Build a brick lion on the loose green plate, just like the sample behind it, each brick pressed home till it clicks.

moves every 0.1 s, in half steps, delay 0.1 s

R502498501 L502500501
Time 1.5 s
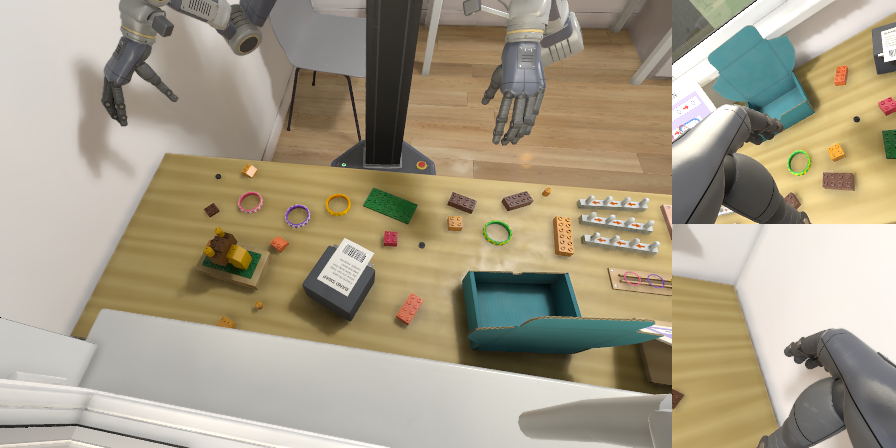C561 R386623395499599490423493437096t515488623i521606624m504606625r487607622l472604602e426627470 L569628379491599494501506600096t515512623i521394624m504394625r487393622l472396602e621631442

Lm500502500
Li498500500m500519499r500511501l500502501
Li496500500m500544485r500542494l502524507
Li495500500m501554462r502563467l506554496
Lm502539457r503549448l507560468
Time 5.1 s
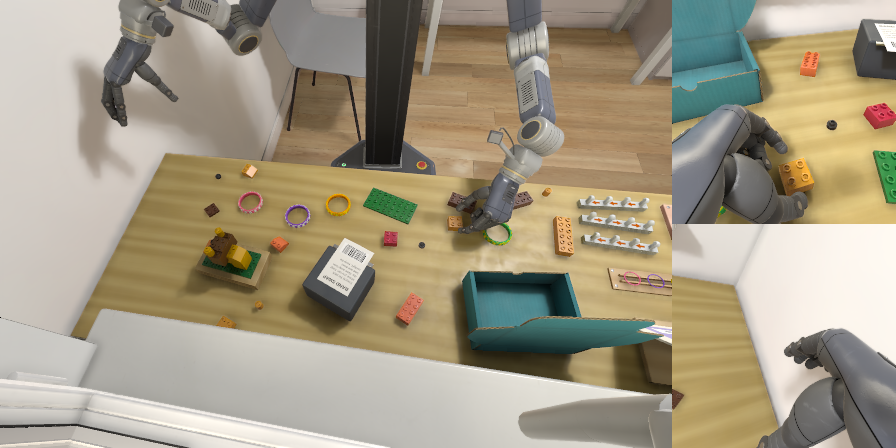C561 R386623395499599490423493437096t515488623i521606624m504606625r487607622l472604602e426627470 L560683352443582506510499600029t515483624i515423625m506456574r490460566l478461559e609640451

L493512502
hold
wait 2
Lt500495500i500504500
hold
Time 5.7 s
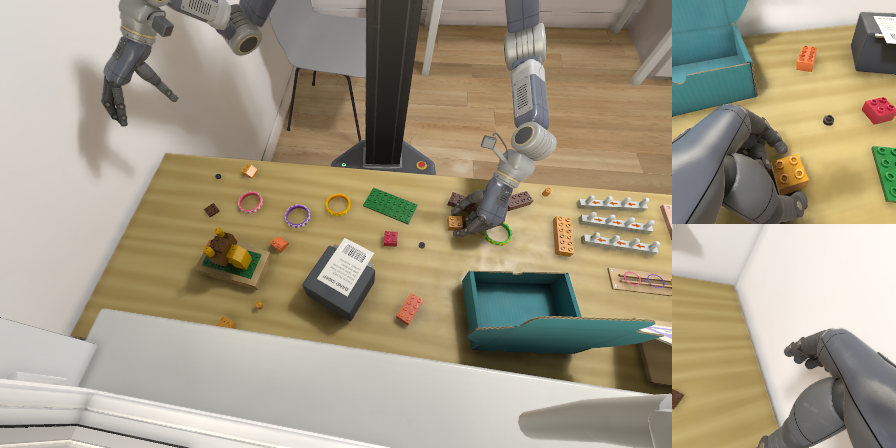C561 R386623395499599490423493437096t515488623i521606624m504606625r487607622l472604602e426627470 L559685352443582506510499600029t515483624i515423625m506456574r490460566l478461559e608640451

Lt500495500i500504500
Lt500496500i500504500
Lt500496500i500504500
Lt500496500i500504500
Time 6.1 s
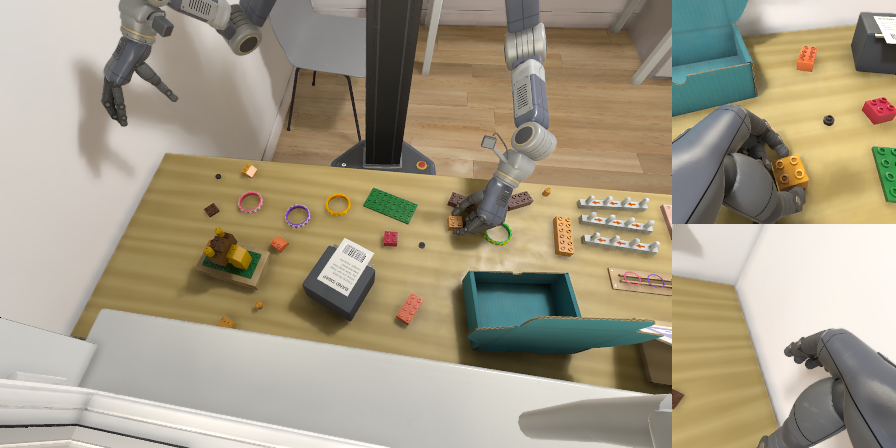C561 R386623395499599490423493437096t515488623i521606624m504606625r487607622l472604602e426627470 L559685352443582506510499600020t515477624i516428625m506456574r490460566l478461559e608640451

Lt500496500i500504500
Lt500496500i500504500
Lt500498499i500503499
L500500503t500493498i500507498m500500498r500500498l500499498
Lt501488497i501512497m500500497r500500497l501499497
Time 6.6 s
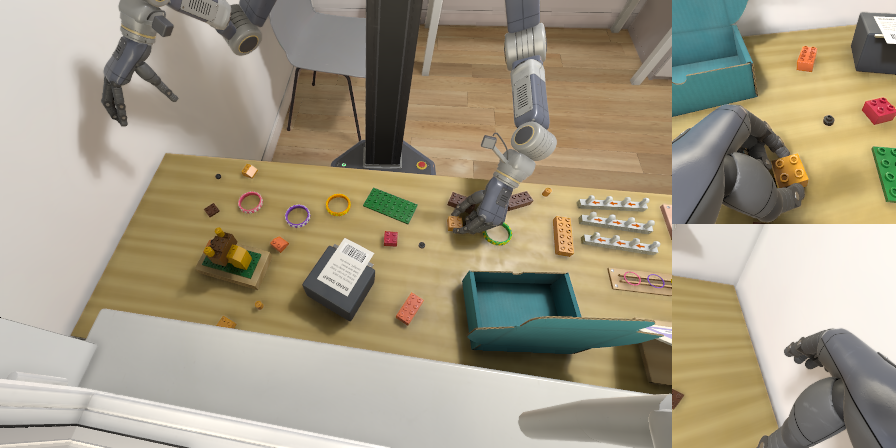C561 R386623395499599490423493437096t515488623i521606624m504606625r487607622l472604602e426627470 L559685352443582506510499600016t515475624i516431625m506456574r490459566l478461559e608640451

Lm500500497
Lt501488497m500500497r500500497l501499498
Lm500500497r500500497l500500498
L500490503m500500497l500500498
L495472503m500500497r500500497l500500498
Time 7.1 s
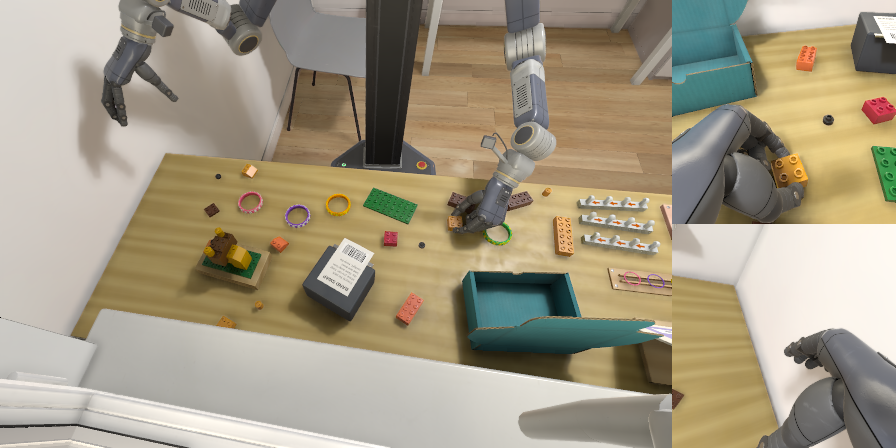C561 R386623395499599490423493437096t515488623i521606624m504606625r487607622l472604602e426627470 L559685352443582506510499600014t515473624i515432625m506456569r490460561l479460555e608640451

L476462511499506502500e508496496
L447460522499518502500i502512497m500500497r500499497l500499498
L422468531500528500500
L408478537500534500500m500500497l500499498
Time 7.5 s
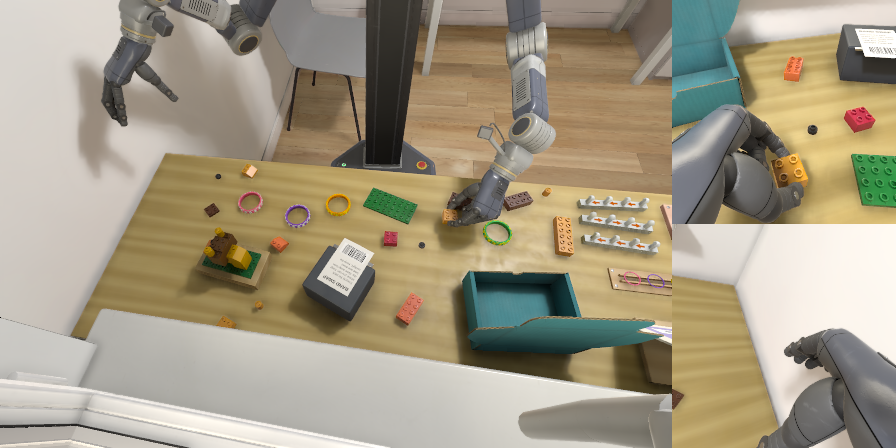C561 R387623395499599490423493437096t515488623i521606624m504606625r487607622l472604602e426627470 L551677355443582511519500598014t515473624i516432625m506456566r491459558l479459553e609639449

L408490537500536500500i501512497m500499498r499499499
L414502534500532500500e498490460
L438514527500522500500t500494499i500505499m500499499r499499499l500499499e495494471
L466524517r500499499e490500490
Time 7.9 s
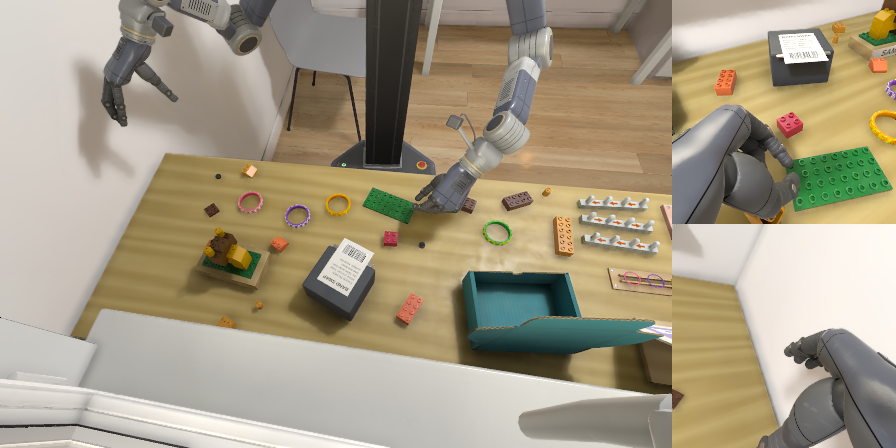C561 R386623395499599490423493437096t515488623i521606624m504606625r487607622l472604602e426627470 L532676363448582524542499591000t516463621i517443622m506455563r490458557l478459551e609637441

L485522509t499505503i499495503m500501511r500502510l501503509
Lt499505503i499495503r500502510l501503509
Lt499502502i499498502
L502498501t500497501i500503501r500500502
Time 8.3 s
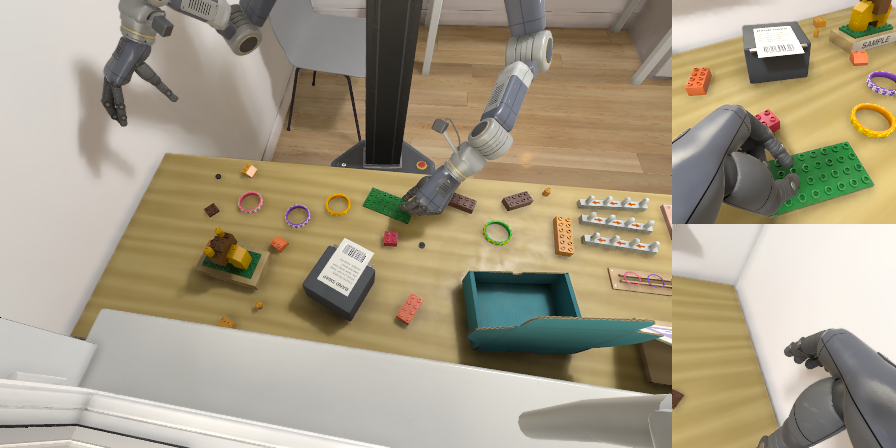C561 R386623395499599490423493437096t515488623i521606624m504606625r487607622l472604602e426627470 L528680365449582525544500590003t515466624i516439625m506456573r490460565l479461559e607638441

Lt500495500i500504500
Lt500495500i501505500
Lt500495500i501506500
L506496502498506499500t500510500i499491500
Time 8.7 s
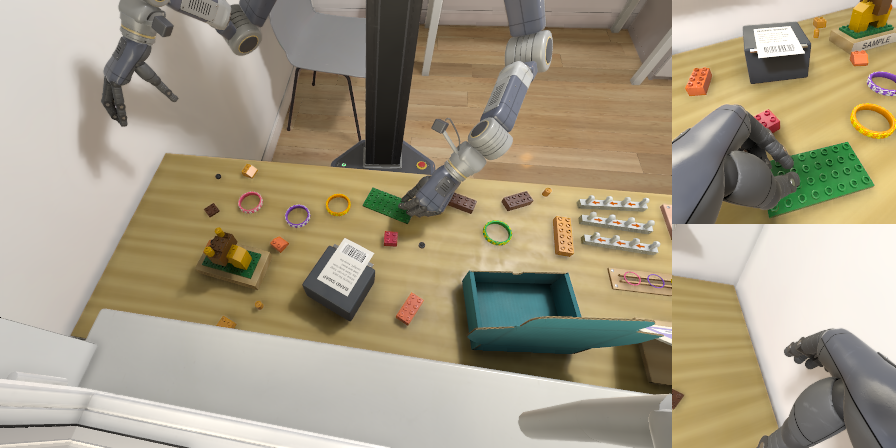C561 R386623395499599490423493437096t515488623i521606624m504606625r487607622l472604602e426627470 L528680364449582525544500590000t515461624i516444626m506456574r490460566l479461560e607638441

L515488504498518496500t500520500i499481499
L519486502497526495500t500522500i499479499
L517488501495530493500
L514488501493534492500
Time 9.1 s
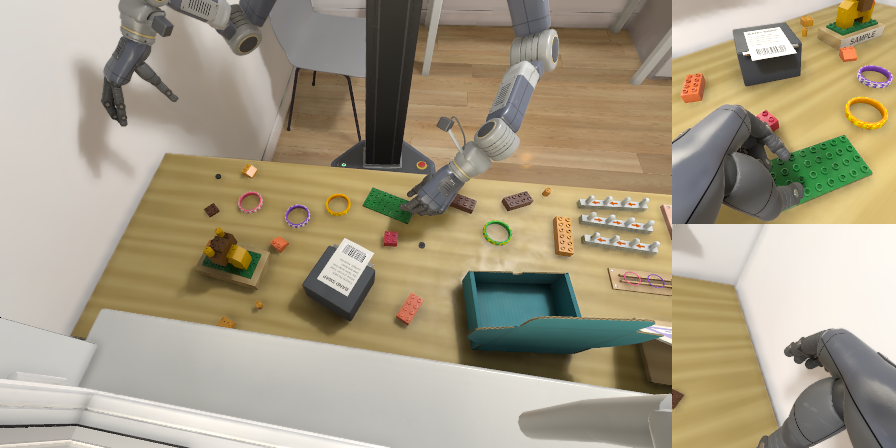C561 R386623395499599490423493437096t515488623i521606624m504606625r487607622l472604602e426627470 L531678365454584530554500584020t515477625i515429625m506456574r490460566l479461560e609636438

L512486501493534492500
L512488501493534492500
L512488501492534494500
L513488503492534494500
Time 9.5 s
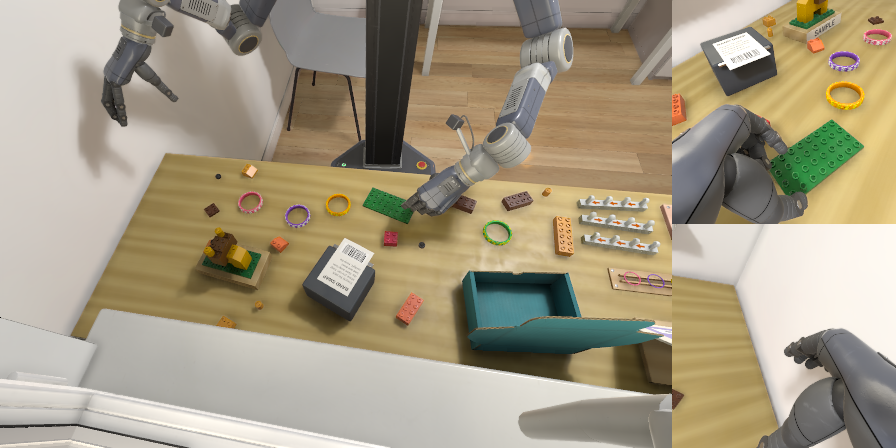C561 R386623395499599490423493437096t515488623i521606624m504606625r487607622l472604602e426627470 L534676365469588536576500565029t515484625i515423625m506456574r490460566l479461560e612629427

L513488503492534494500e504472462
L512488504491534495500
L512488504491534495500
L512488504492534497500
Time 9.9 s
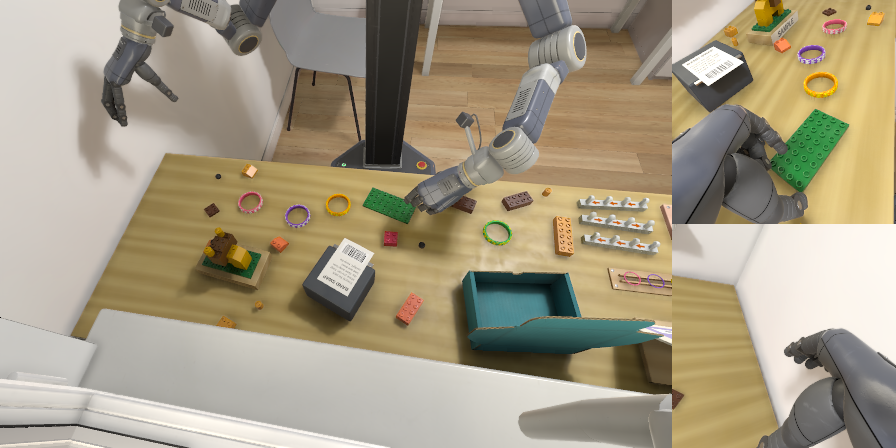C561 R386623395499599490423493437096t515488623i521606624m504606625r487607622l472604602e426627470 L537674366483592536590500543029t515484625i515423625m506456574r490460566l479461560e612624420

L513488503491534498500
L515490504491534498500
L513490506491534498500
L513488506488534499500
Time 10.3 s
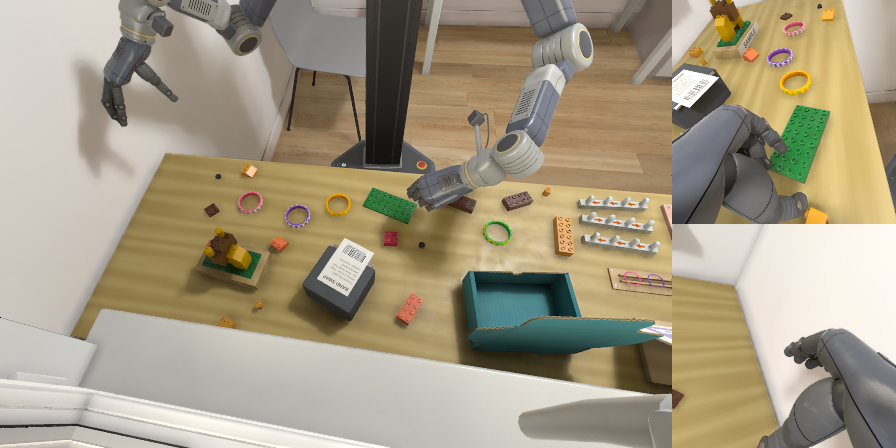C561 R386623395499599490423493437096t515488623i521606624m504606625r487607622l472604602e426627470 L540671366494594533598500519029t515484625i515423625m506456574r490460566l479461560e610620415

L513488506490536500500
L513488506490534500500e494476475
L513490506490534500500
L515490504492534501500
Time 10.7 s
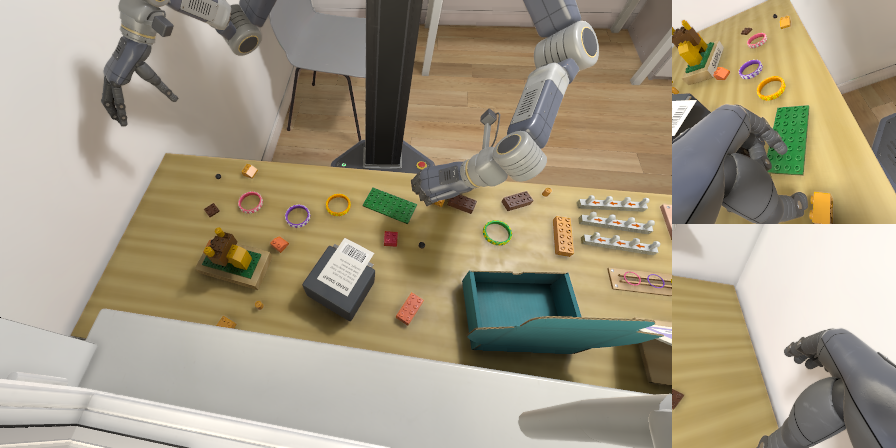C561 R386623395499599490423493437096t515488623i521606624m504606625r487607622l472604602e426627470 L543669366502597526600500492029t515484625i515423625m506456574r490460566l479461560e610616411

L513490506490534503500
L515488504490534503500
L513488506490534503500
L516488505492532504500
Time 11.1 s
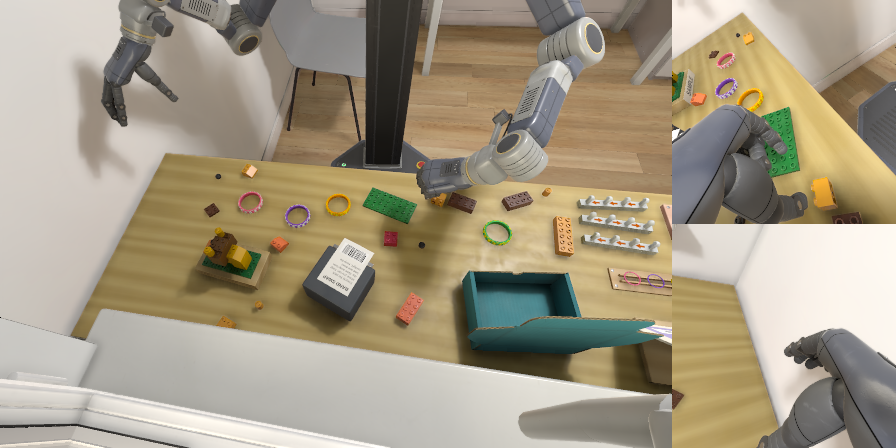C561 R386623395499599490423493437096t515488623i521606624m504606625r487607622l472604602e426627471 L546667367506598518594500466029t515484625i515423625m506456574r490460566l479461560e609613408

L521486506493528502500
L519488505496520502500
hold
hold
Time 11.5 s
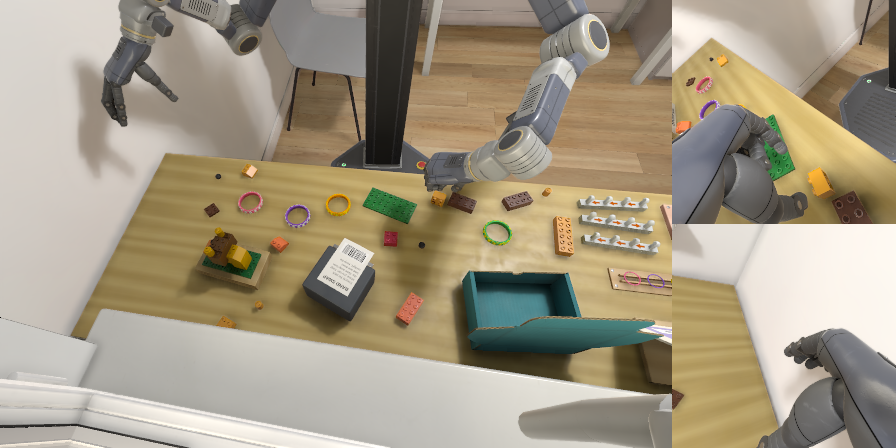C561 R386623395499599490423493437096t515488623i521606624m504606625r487607622l472604602e426627471 L549665367507599512586500450029t515484625i515423625m506456574r490460566l479461560e609612407

L502498501
hold
L502508501
L502526504499498502500e500504503
L502542507
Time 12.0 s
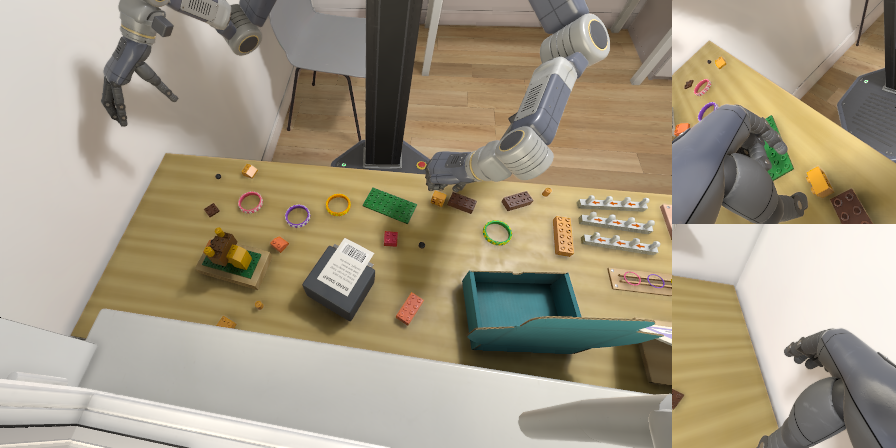C561 R386623395499599490423493437096t515488623i521606624m504606625r487607622l472604602e426627471 L549665367507599512587500450029t515484625i515423625m506456574r490460566l479461560e609612407

L505550507500498500500
L503550505500498500500
L503548505
L502540507
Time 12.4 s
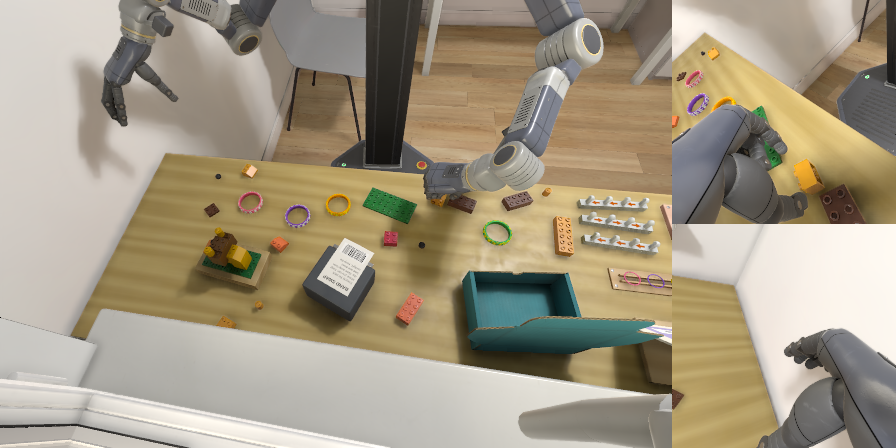C561 R386623395499599490423493437096t515488623i521606624m504606625r487607622l472604602e426627470 L550677368507599512587500452029t515484625i515423625m506456574r490460566l479461560e607616409

L502530504
L502520504
L503508502
hold
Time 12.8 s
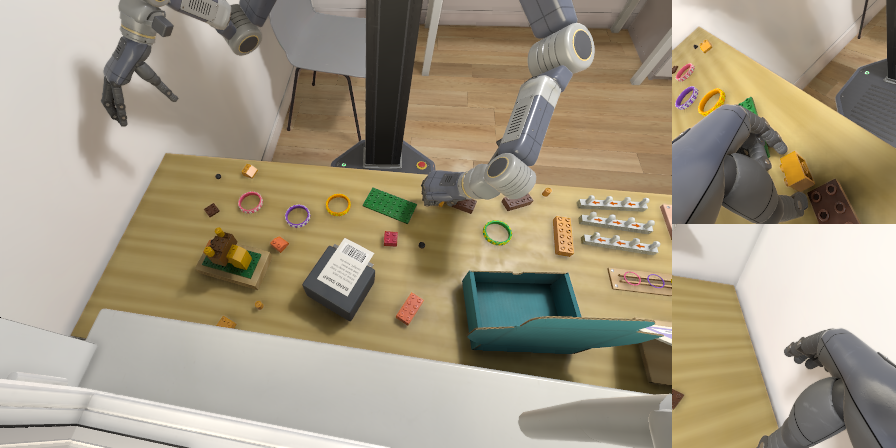C561 R386623395499599490423493437096t515488623i521606624m504606625r487607622l472604602e426627470 L550683369506599512587500451029t515484625i515423625m506456574r490460566l479461560e606617410

hold
Lt500494500i500504500
hold
Lt500494500i500504500
Lt500495500i500504500
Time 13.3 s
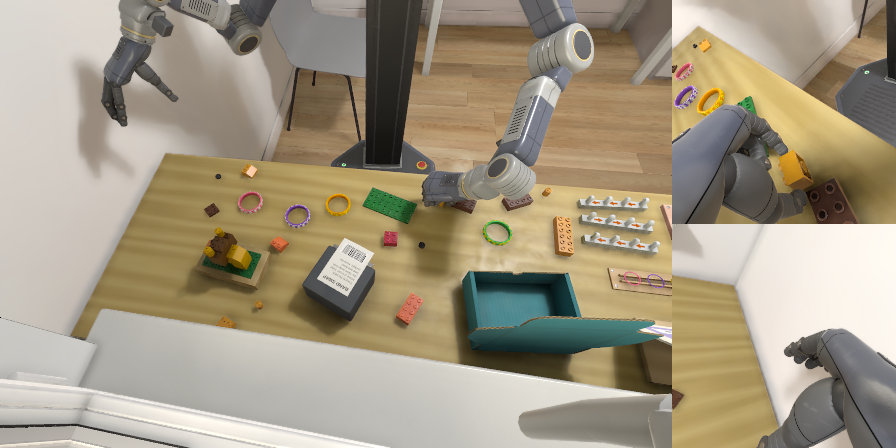C561 R386623395499599490423493437096t515488623i521606624m504606625r487607622l472604602e426627470 L550683368506599512587500451022t515479625i515426625m506456574r490460566l479461560e606617410

Lt500496500i500504500
Lt500496500i500504500
Lt500495500i500504500
Lt500498499i500501500
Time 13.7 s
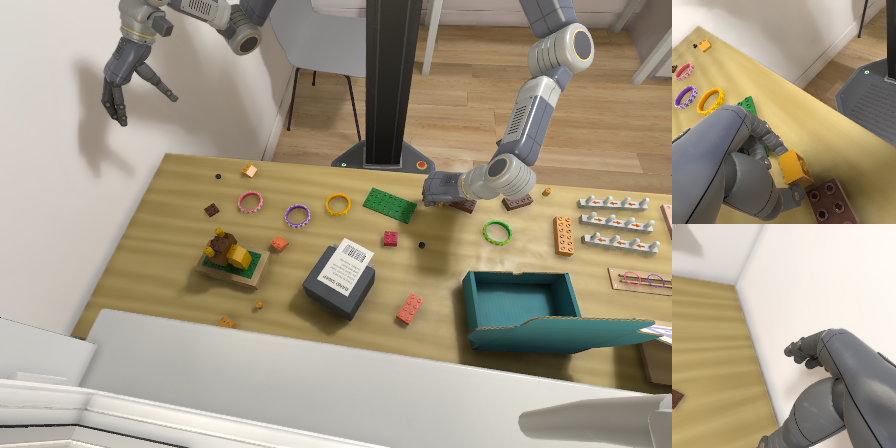C561 R386623395499599490423493437096t515488623i521606624m504606625r487607622l472604602e426627470 L550683368506599512587500451016t515474625i515430625m506456574r490460566l479461560e606617410

Lt500495498i500505499m500500499r500500499l500500499
Lt501491498i501510498m500500497r500500497l500500497
Lt501489497i501511497l501500497
Li502511497m500500497r500500497
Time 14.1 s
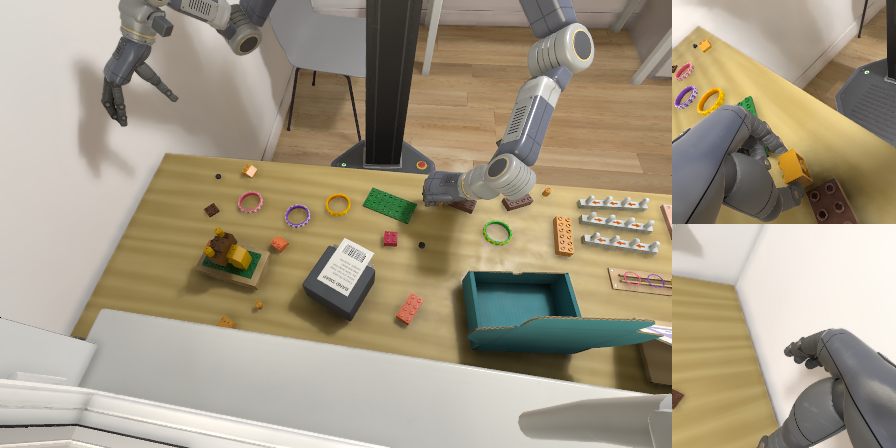C561 R386623395499599490423493437096t515488623i521606624m504606625r487607622l472604602e426627470 L550683368506599512587500451015t515473624i515431625m506456571r490460564l479461557e606617410

Lt501489497m500500497r500500497l501499497
Li501511498m500500497
Lm500500497r500500497l500500498
L502490501m500500497r500499497l500500498
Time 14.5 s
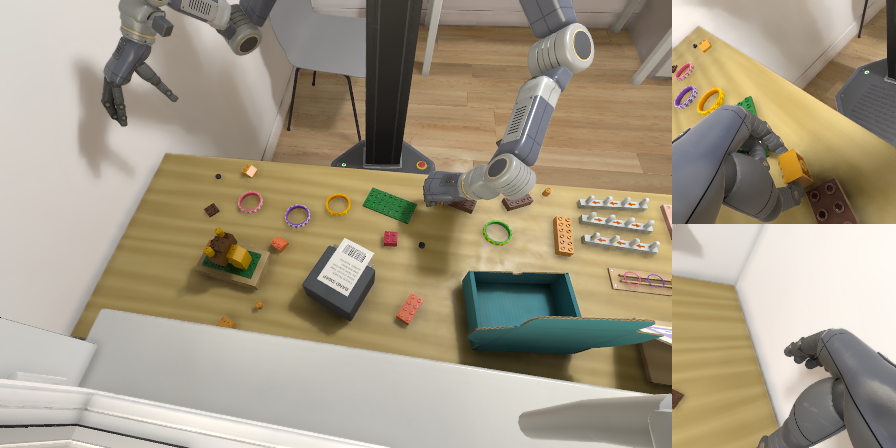C561 R386623395499599490423493437096t515488623i521606624m504606625r487607622l472604602e426627470 L550683368506599512587500451014t515473624i515431625m507456568r490460560l479460554e606617410

L501474496
L501468488492500504500m500500497r500499498l500499498
L502474481481500511500
L502482478475500516500m500499498r500499498e529502515
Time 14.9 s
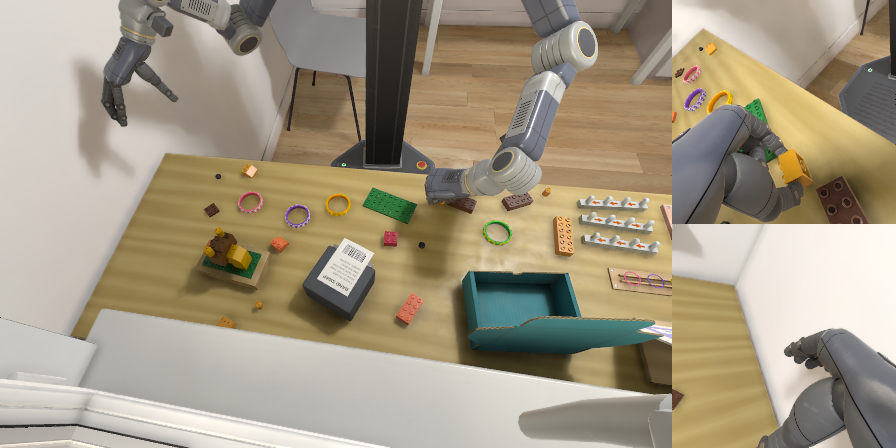C561 R386623395499599490423493437096t515488623i521606624m504606625r487607622l472604602e426627470 L550678365503600505587500451014t515473624i515431625m507456564r490459558l479459552e609617411

L503488477472500516500e527506521
L503494477469500516500m500499499r500499499l500499499e523514526
L503498477469500516500e518520529
L503498477469502516500
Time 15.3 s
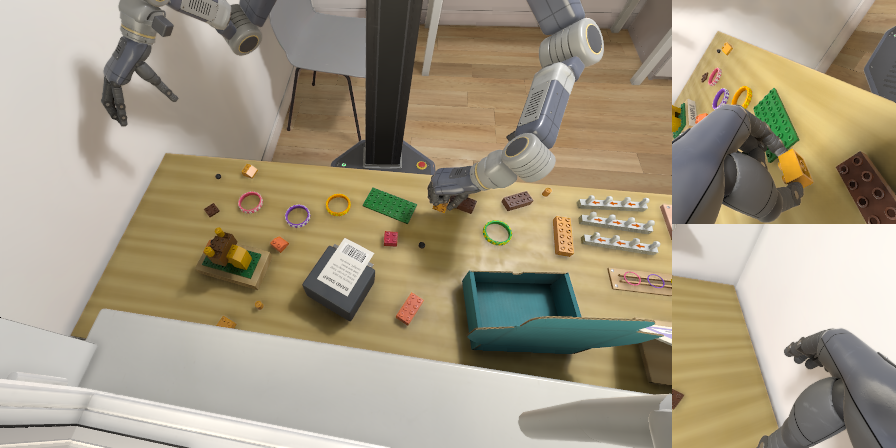C561 R386623395499599490423493437096t515488623i521606624m504606625r487607622l472604602e426627470 L550676359491598483587500451015t515473624i515431625m507455563r490458556l478459551e614619417

L503498477471502518500
L503502477471500518500
L503504477469500516500
L501504476469500516500
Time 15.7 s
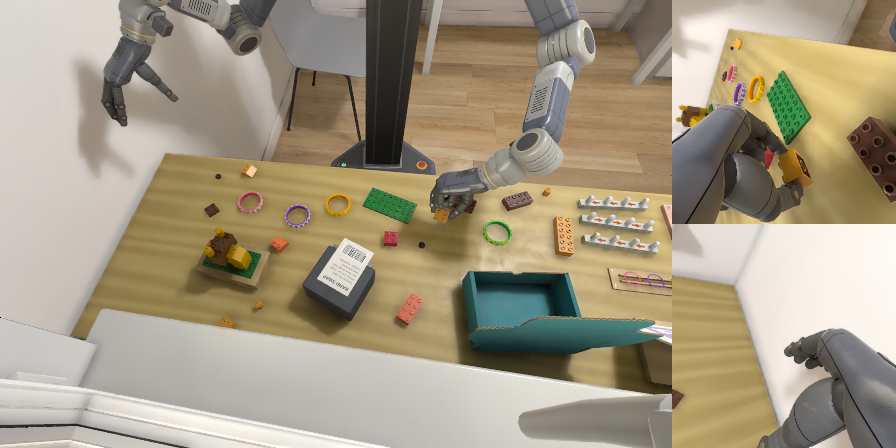C561 R386623395499599490423493437096t515488623i521606624m504606625r487607622l472604602e426627470 L550676353478590462587500451015t515473624i515431625m507455563r490458556l478458551e616625424

L501504476471500518500
L503508477471500518500
L503510477469502516500
L502514478473502515500
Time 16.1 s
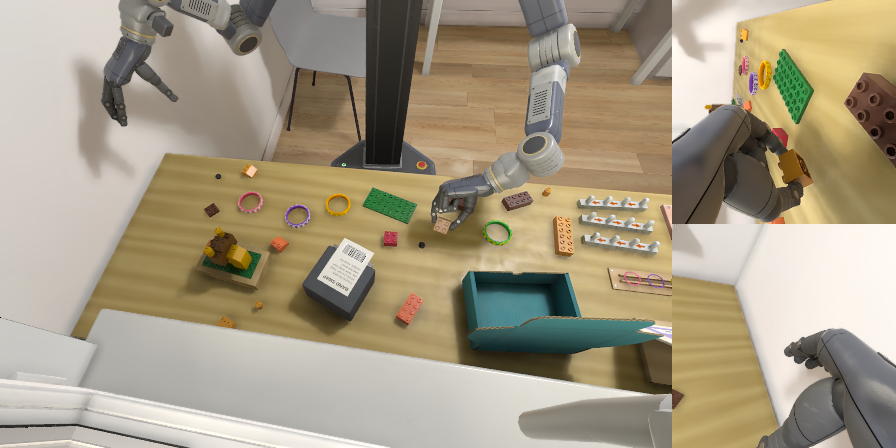C561 R386623395499599490423493437096t515488623i521606624m504606625r487607622l472604602e426627470 L549677346467575443587500450015t515473624i515431625m507455563r490458556l478458551e613630431

L500518477480500512500
L500522480487500507500
L502522491
L501516498
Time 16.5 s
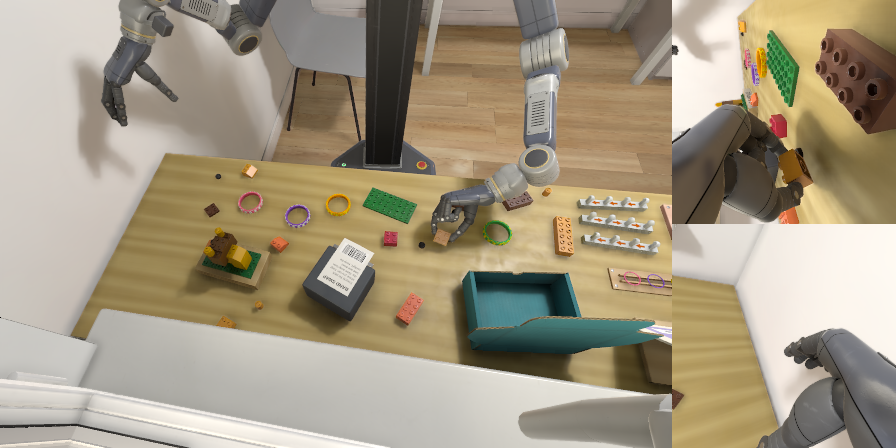C561 R386623395499599490423493437096t515488623i521606624m504606625r487607622l472604602e426627470 L549682342463567436586500450015t515473624i515431625m507455563r490458556l478458551e610632431

L500506503t500489498r499499499
L500500503
hold
hold
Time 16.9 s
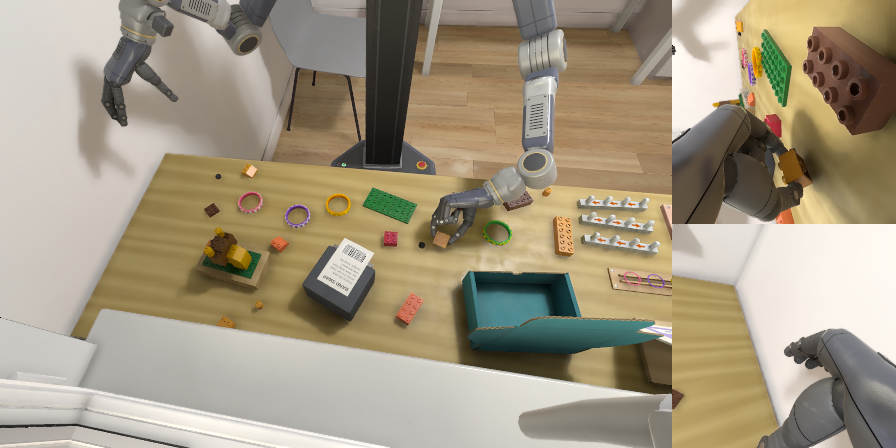C561 R386623395499599490423493437096t515488623i521606624m504606625r487607622l472604602e426627470 L549683342463567436587500450015t515473624i515431625m507455563r490457556l478458551e610632431

L502500504
L504502508e506498502
L505504509
L505504509
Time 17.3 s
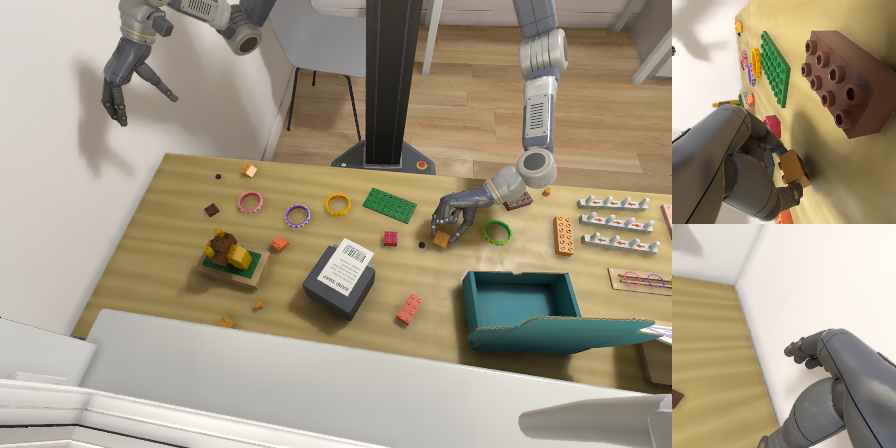C561 R386623395499599490423493437096t515488623i521606624m504606625r487607622l472604602e426627470 L550683342463567436587500450015t514473624i515431625m507455563r490457556l478458551e611632432

L504506508
L505506507
L505508507
L505508507t501492498i502509498
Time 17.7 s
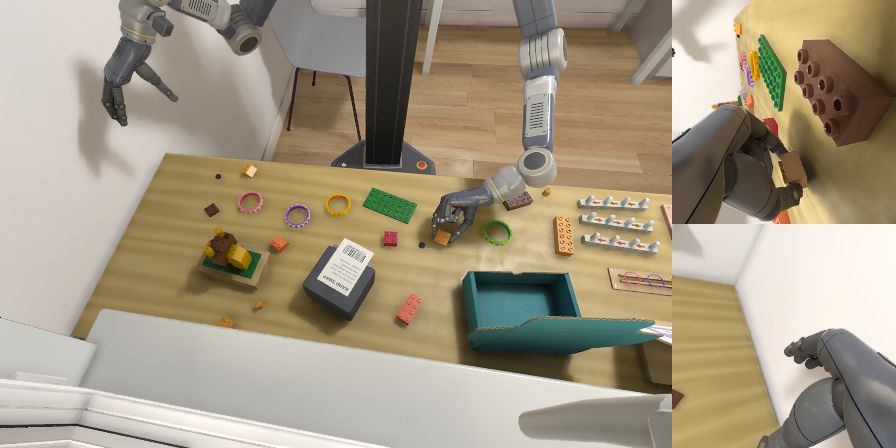C561 R386623395499599490423493437096t515488623i521606624m504606625r487607622l472604602e426627470 L551685344463567436586500450015t514473624i515431625m507455563r490457556l478458551e611633433

Lt500497499i500503499
Lt500501500i500499500
Lt500502500i499498500
Lt500503500i500497500
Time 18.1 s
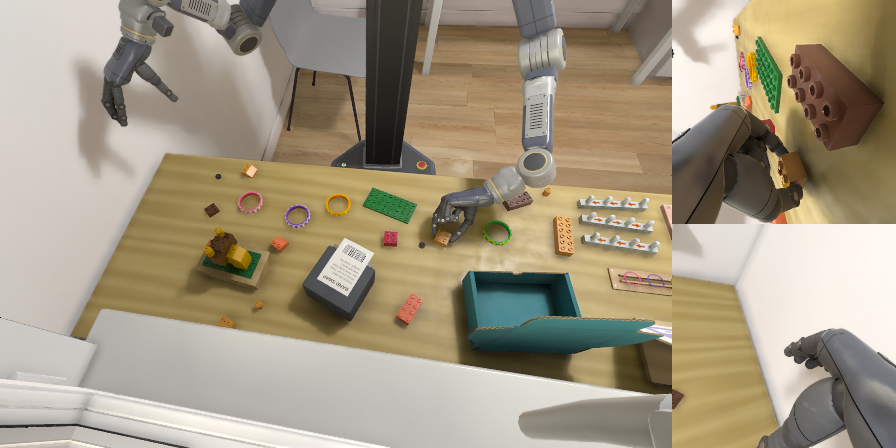C561 R386623395499599490423493437096t515488623i521606624m504606625r487607622l472604602e426627470 L551685344463567436586500450018t514475624i515430625m507455563r490457556l478458551e611633433

Lt500504500i500496500
Lt501506500i501496500m500501505r500502504l500502504
Lm500502507r500501504l500501503
Lm500502508r500502507l501502506
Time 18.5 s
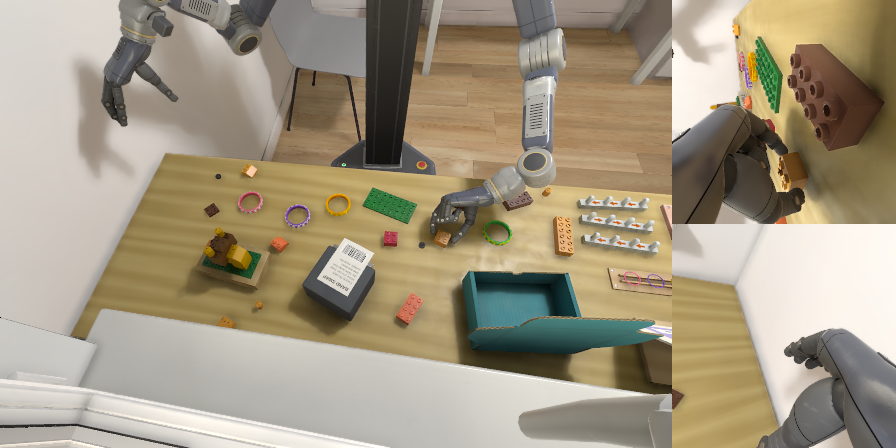C561 R386623395499599490423493437096t515488623i521606624m504606625r487607622l472604602e426627470 L551685344463567436587500450024t514480624i515425625m507456566r490459558l478460553e611633433

Lm500500506l501501504
L502496504r500500503l500500503
L505480509m500500502r500500502l500500502
L509462517r500500502
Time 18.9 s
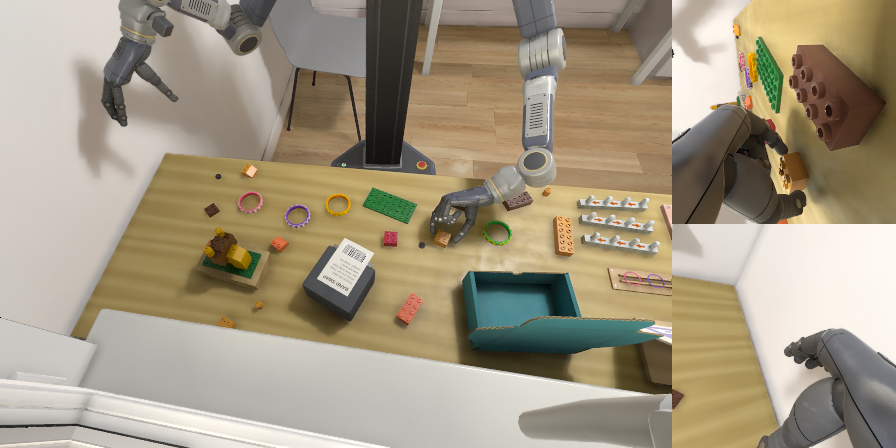C561 R386623395499599490423493437096t515488623i521606624m504606625r487607622l472604602e426627470 L551684345463567436586500450026t515481624i515425625m507456573r490459564l478461558e611633434

L515452527
L516450531r500500501l501500501
L516454528e517502526
L514464524r500500501e515500522
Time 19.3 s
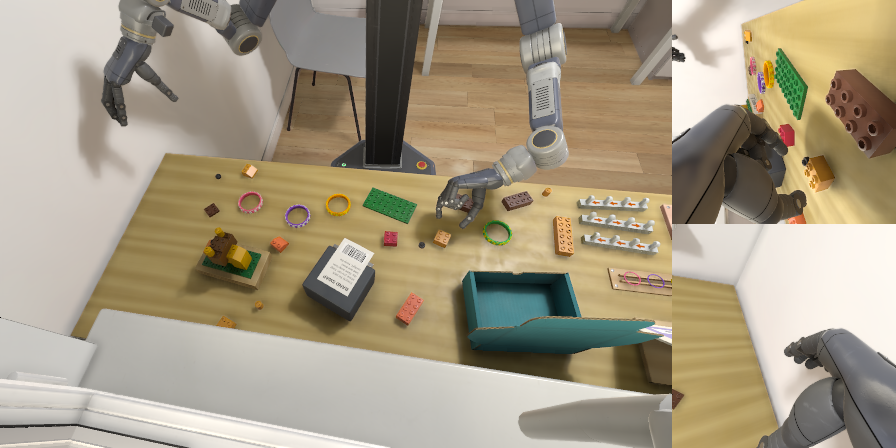C561 R387623395499599490423493437096t515488623i521606624m504606625r487607622l472604602e426627470 L554673351463567436587500450026t515481624i515425625m507457574r490460565l479461559e615634441

L510478516e509500512
hold
hold
hold
L501498493507490498500t501502500i500498500
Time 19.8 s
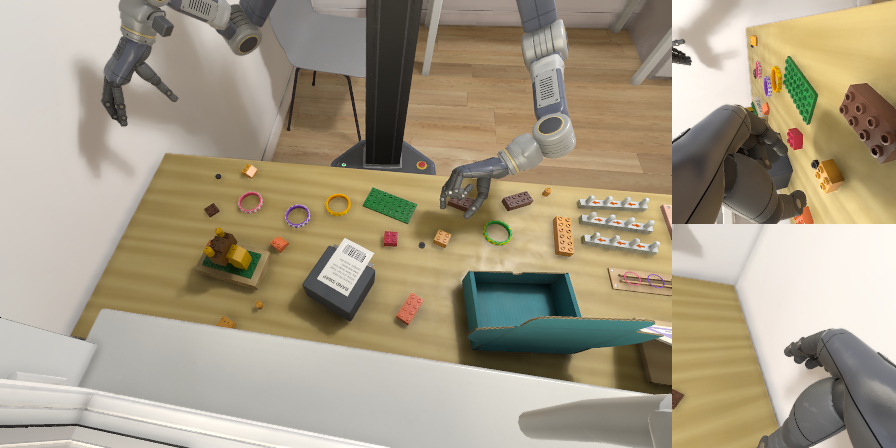C561 R386623395499599490423493437096t515488623i521606624m504606625r487607622l472604602e426627470 L555671352463567436586500450026t515481624i515425625m507457574r490460566l479461560e616634443

L499498489516480492500
L497498490520476490500t500502500
L497496490522474492500
L499496492522474492500
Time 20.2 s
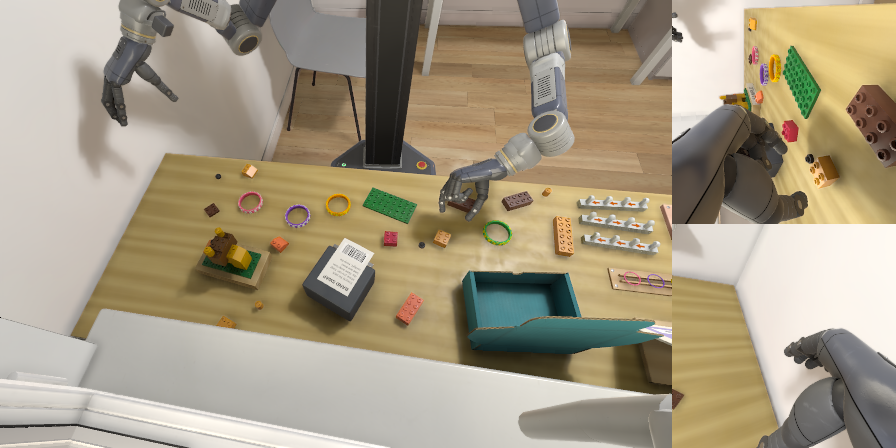C561 R386623395499599490423493437096t515488623i521606624m504606625r487607622l472604602e426627470 L555671350476576440593500463028t515483624i515423625m507457574r490460566l479461560e616633439

L498498493523474493500
L498498493523474493500
L499498492524474496500
L499498492524474499500
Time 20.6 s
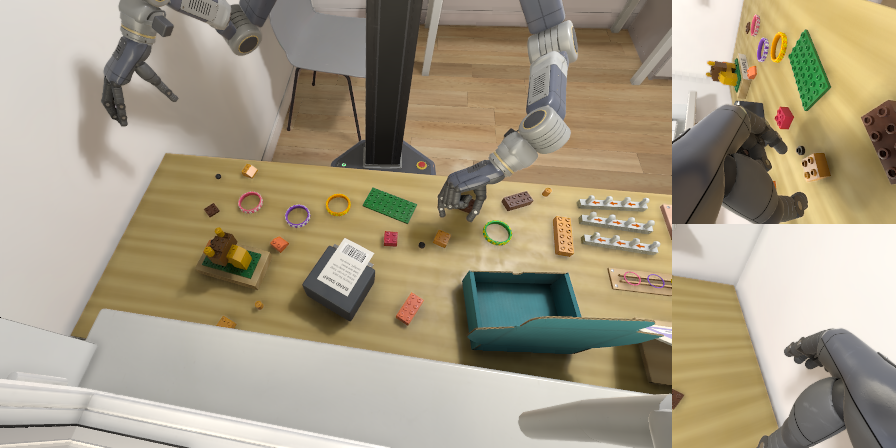C561 R386623395499599490423493437096t515488623i521606624m504606625r487607622l472604602e426627470 L555671348491587452598500482029t515484624i515423625m507457574r490460566l479461560e617630434

L499498492524474499500e502482471
L501498493524474499500
L502498491523474500500
L500498490524474501500
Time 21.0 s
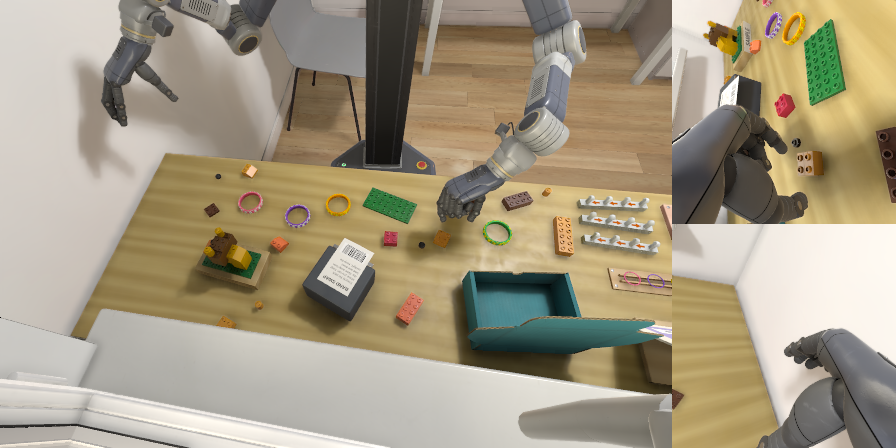C561 R386623395499599490423493437096t515488623i521606624m504606625r487607622l472604602e426627470 L555671347500595468600500502029t515484624i515423625m507457574r490460566l479461560e616627428

L502500491524474501500
L502498491523474503500
L502498491523474506500
L502498491522474507500
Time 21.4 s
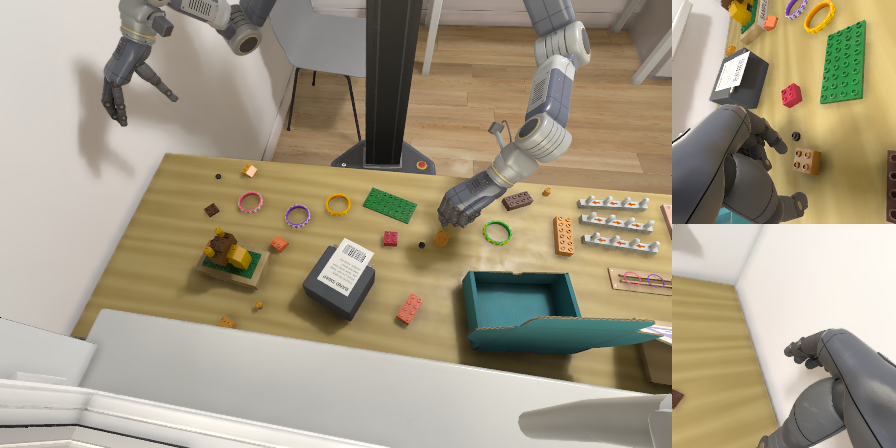C561 R386623395499599490423493437096t515488623i521606624m504606625r487607622l472604602e426627470 L555671345503599486598500522029t515484624i515423625m507457574r490460566l479461560e615624423

L502500491522474507500
L503500492522476507500
L505500491521474509500
L505500491521474512500
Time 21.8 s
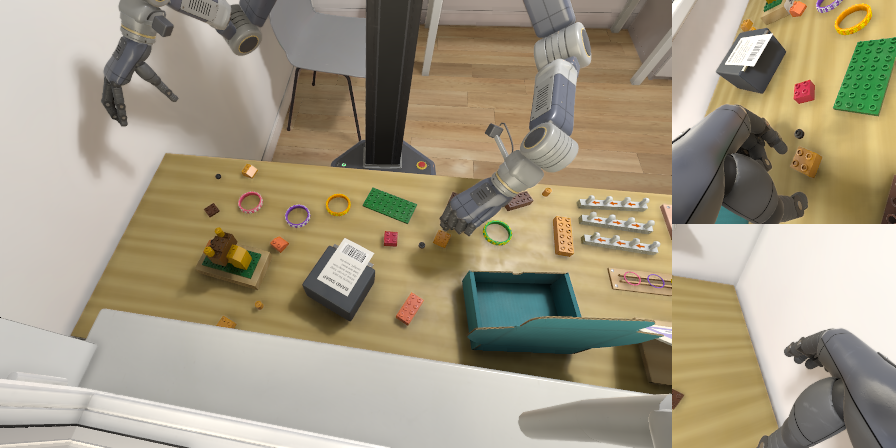C561 R386623395499599490423493437096t515488623i521606624m504606625r487607622l472604602e426627470 L556671343498600504591500540029t515484624i515423625m507457574r490460566l479461560e613623419

L503500492521474512500
L503500492520474513500
L505500491519474515500e498494493
L505502494519476515500
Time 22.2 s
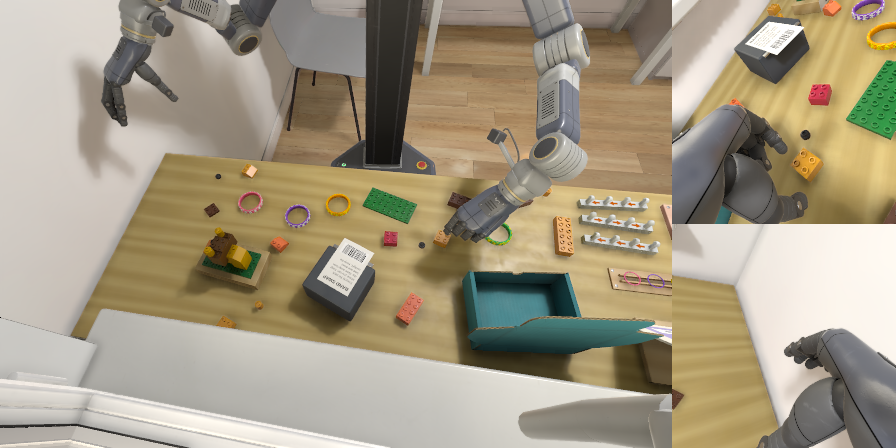C561 R386623395499599490423493437096t515488623i521606624m504606625r487607622l472604602e426627470 L556672342486597519581501558029t515484624i515423625m507457574r490460566l479461560e611622418

L505502494517476514500
L505500494518474516500
L505500494516474518500
L505502494514474518500
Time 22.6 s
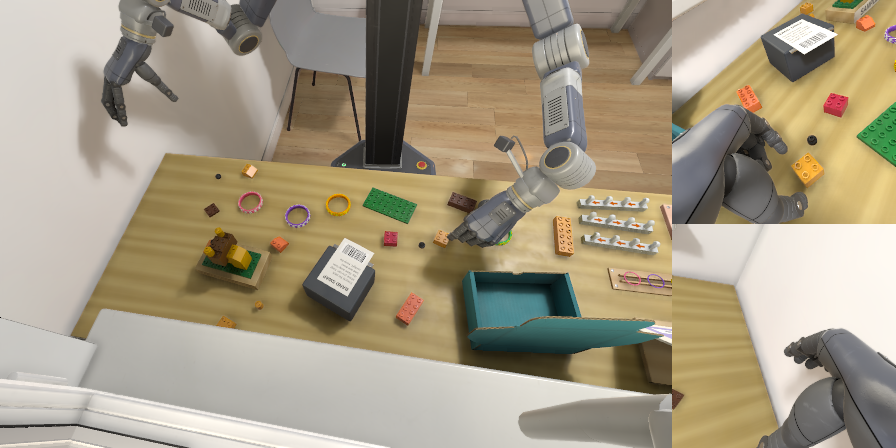C561 R386623395499599490423493437096t515488623i521606624m504606625r487607622l472604602e426627470 L556672340470591528569500573029t515484624i515423625m507457574r490460566l479461560e611623418

L505504494514474518500
L506502492514476518500
L506502489512478517500
L504502495507486511500
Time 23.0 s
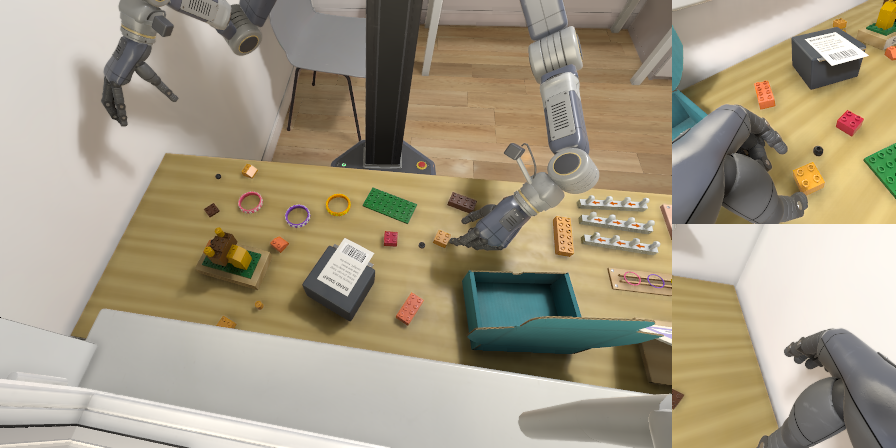C561 R387623395499599490423493437096t515488623i521606624m504606625r487607622l472604602e426627470 L556672338452583530553500584029t515484624i515423625m507457574r490460566l479461560e609625420

L503500500
hold
hold
L489516507
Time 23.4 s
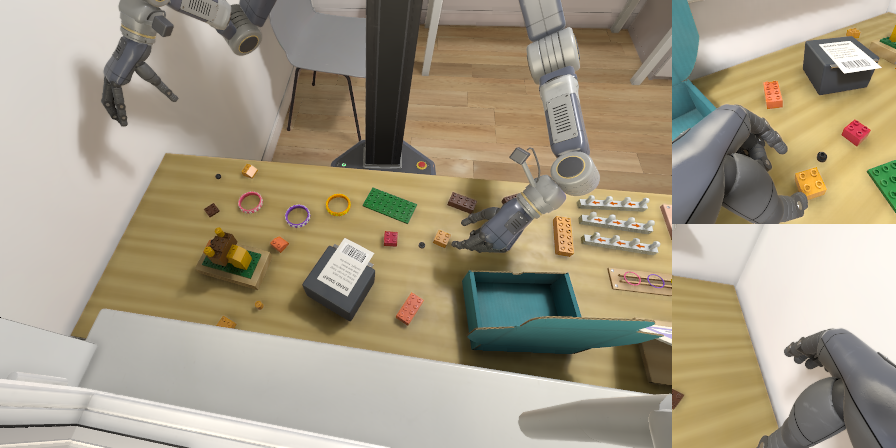C561 R386623395499599490423493437096t515488623i521606624m504606625r487607622l472604602e426627470 L556673337449581529550500587029t515484624i515423625m507457574r490460566l479461560e609625420

L480534512
L478544515
L478544515
L482536514498500499500
